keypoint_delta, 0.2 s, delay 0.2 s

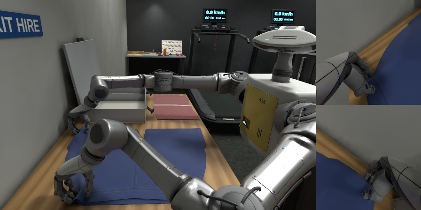R -368 463 880, 0 100 0, -100 0 -6, 28, tips 14 21 134, 25 66 135, 7 63 135, -11 63 132. L -234 462 486, 0 100 0, 100 0 5, 24, tips 13 -20 135, 25 -58 136, 6 -62 135, -11 -63 131. Base. Camera 479, 1 34 94, 100 -2 0

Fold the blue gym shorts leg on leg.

R500505501490499500509499502t500503500i500492500m500492500r500491500 L500504500489500499507500500t500497500i500507499m500507500r500509500 B500500500
